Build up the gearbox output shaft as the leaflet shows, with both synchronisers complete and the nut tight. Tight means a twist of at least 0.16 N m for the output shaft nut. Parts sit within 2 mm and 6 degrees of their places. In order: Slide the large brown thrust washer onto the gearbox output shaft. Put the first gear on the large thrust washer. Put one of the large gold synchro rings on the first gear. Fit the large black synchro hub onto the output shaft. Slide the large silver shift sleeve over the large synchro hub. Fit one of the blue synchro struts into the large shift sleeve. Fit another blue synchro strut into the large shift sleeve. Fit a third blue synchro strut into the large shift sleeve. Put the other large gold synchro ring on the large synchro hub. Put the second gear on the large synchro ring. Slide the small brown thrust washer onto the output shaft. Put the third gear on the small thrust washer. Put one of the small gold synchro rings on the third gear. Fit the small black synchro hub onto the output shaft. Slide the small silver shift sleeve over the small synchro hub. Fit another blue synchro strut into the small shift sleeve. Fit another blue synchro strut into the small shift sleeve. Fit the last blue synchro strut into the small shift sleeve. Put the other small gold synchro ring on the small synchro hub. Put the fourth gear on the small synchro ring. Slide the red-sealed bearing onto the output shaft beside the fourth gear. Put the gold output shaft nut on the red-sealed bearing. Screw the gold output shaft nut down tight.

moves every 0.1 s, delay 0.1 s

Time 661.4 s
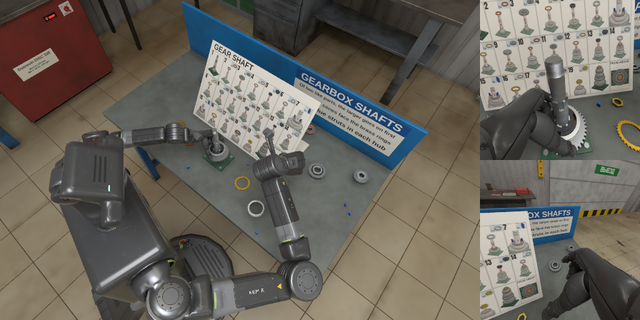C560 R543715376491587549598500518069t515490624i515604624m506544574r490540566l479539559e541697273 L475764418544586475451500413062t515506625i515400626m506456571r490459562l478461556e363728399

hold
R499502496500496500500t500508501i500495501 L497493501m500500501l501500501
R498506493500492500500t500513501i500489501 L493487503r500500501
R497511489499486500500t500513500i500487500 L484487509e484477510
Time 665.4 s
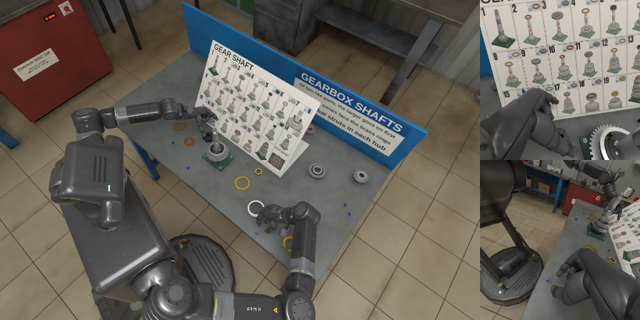C560 R523770330477594474426500567009t515529625i515564626m506544574r490540566l479539559e536712255 L466761446544586475451500413063t515506625i515400626m506456574r490459566l478461560e359710411

R484518498
R489518498
R494515499
R499511499
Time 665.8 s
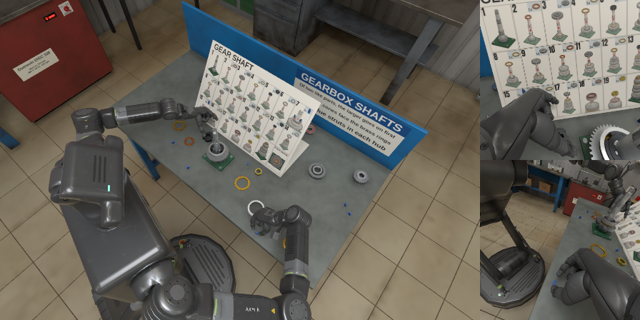C560 R518777329477594474426500567009t515529625i515564626m506544574r490540566l479539559e535716254 L466761446544586475451500413063t515506625i515400626m506456574r490459566l478461560e359710411

R500507499
R501503499
hold
hold
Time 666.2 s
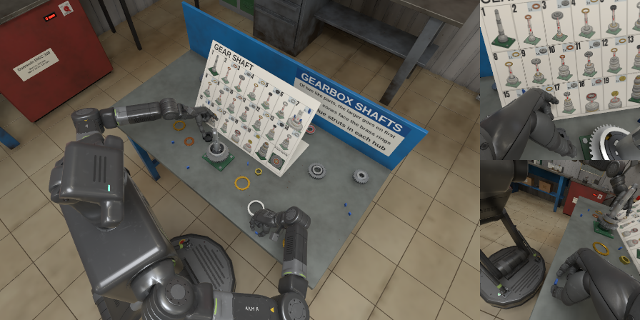C560 R518779329477594474426500567009t515529625i515564626m506544574r490540566l479539559e534717255 L466761446544586475451500413063t515506625i515400626m506456574r490459566l478461560e359710411

Rt500503500i500496500
Rt500505500i501494500
Rt500505500i501494500
Rt500505500i501494500
Rt500503500
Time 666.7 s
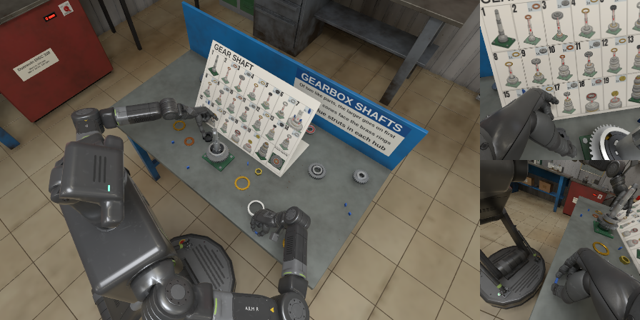C560 R518779329477594474426500567003t515533625i516559626m506544574r490540566l479539559e534717255 L466761446544586475451500413063t515506625i515400626m506456574r490459566l478461560e359710411

Rt500504498i500495498
Rt500506498i500494497m500500497r500500497l500500498
Rt500509498i501493498l501500497
Ri501493498m500500497r500500497
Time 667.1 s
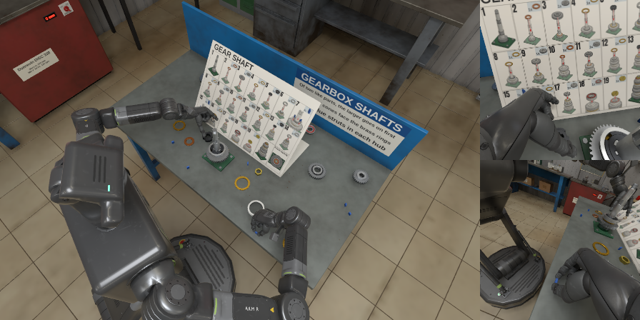C560 R518779329477594474426500567001t515534624i516557625m506544572r490540564l479539558e534716255 L466761446544586475451500413063t515506625i515400626m506456574r490459566l478461560e359710411

Rt501508498i501492498m500500497r500500497l501501497
Rm500500497
hold
R500498499m500500497r500501499l500501499
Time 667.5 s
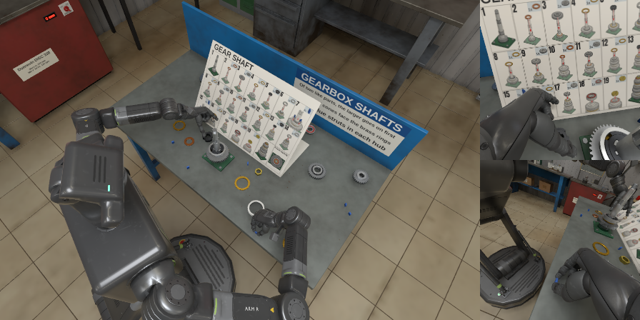C560 R518779329477594474426500567001t515535625i516557626m506544569r490540561l479540555e534716255 L466761446544586475451500413063t515506625i515400626m506456574r490459566l478461560e359710411

R500496499
R500492499
R500488500r499501499l500500499e504493498
R498486504500503500500e504492499
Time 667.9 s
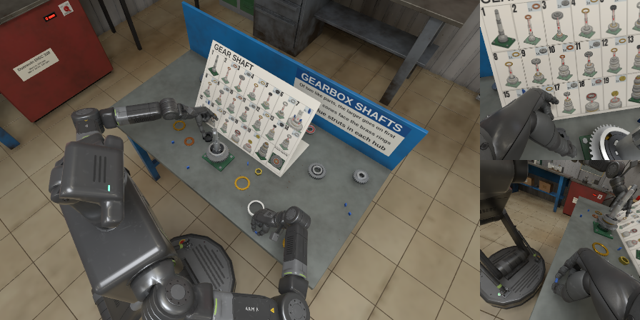C560 R518777329477594475426500567001t515534625i516557626m507544566r490541560l479541554e535715254 L466761446544586475451500413063t515506625i515400626m506456574r490459566l478461560e359710411

R496485509500506500500
R493485518500510501500
R490487528500515500500
R485487538501521500500
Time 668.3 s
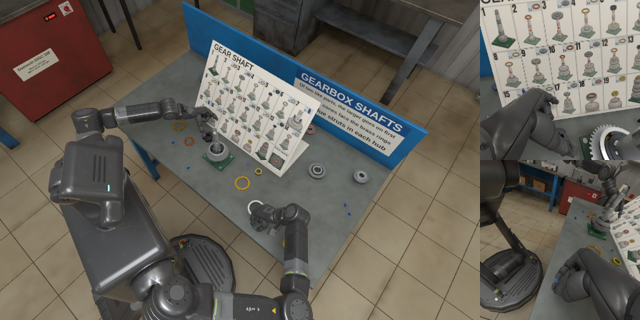C560 R516772334474594477433500574001t515534625i516557626m507544566r490541559l478541554e535714256 L466761446544586475451500413063t515506625i515400626m506456574r490459566l478461560e359710411

R481486545501525500500
R479485549500527500500
R479485550500528500500e501499522
R479485551501529500500e500498525
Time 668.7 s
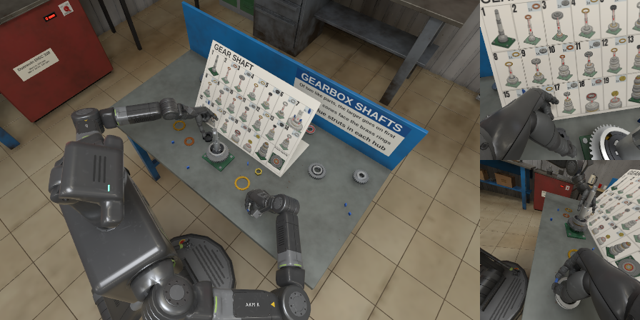C560 R508766353469594486462501592001t515534625i516557626m507544566r490541559l478541554e535715263 L466761446544586475451500413063t515506625i515400626m506456574r490459566l478461560e359710411

R479485550501529500500
R479485551501529500500
R478485551500529500500
R478485550500528500500
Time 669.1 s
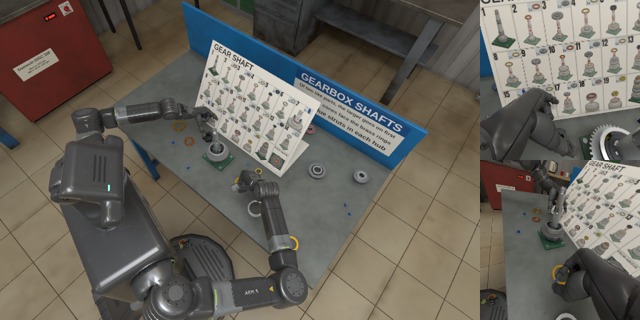C560 R499761375466594500501500600001t515534625i516557626m507544566r490541559l478541554e533715276 L466761446544586475451500413063t515506625i515400626m506456574r490459566l478461560e359710411

R478485551500529500500
R479486550500528499500
R479486549501528499500
R481487544501526499500e468502549
